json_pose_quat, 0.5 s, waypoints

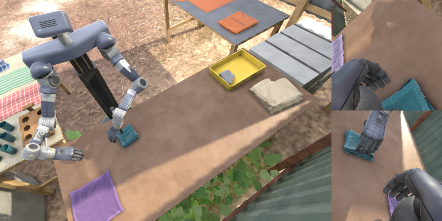R 522 -293 963, 3 8 -100, 36 93 8, 49, tips 14 15 125, 21 79 126, 4 79 126, -13 79 122, -28 81 109. L 481 -29 864, 0 13 -99, -3 99 13, 47, tips 15 -16 124, 21 -78 125, 4 -78 126, -13 -79 121, -28 -81 109. Base. Camera 1148 82 1959, -50 22 -84, 52 85 -9
{"right": {"position": [0.522, -0.293, 0.963], "rotation": [0.008, 0.184, 0.982, 0.042], "gripper": 0.049, "thumb": [0.014, 0.015, 0.125], "index": [0.021, 0.079, 0.126], "middle": [0.004, 0.079, 0.126], "ring": [-0.013, 0.079, 0.122], "little": [-0.028, 0.081, 0.109]}, "left": {"position": [0.481, -0.029, 0.864], "rotation": [0.000, -0.015, 0.998, 0.064], "gripper": 0.047, "thumb": [0.015, -0.016, 0.124], "index": [0.021, -0.078, 0.125], "middle": [0.004, -0.078, 0.126], "ring": [-0.013, -0.079, 0.121], "little": [-0.028, -0.081, 0.109]}, "base": [0.000, 0.000, 0.000]}

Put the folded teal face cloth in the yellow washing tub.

{"right": {"thumb": [0.015, 0.015, 0.125], "index": [0.021, 0.078, 0.126]}, "left": {"position": [0.482, -0.029, 0.819], "rotation": [0.002, -0.015, 0.998, 0.060], "ring": [-0.013, -0.078, 0.121], "little": [-0.028, -0.080, 0.109]}}
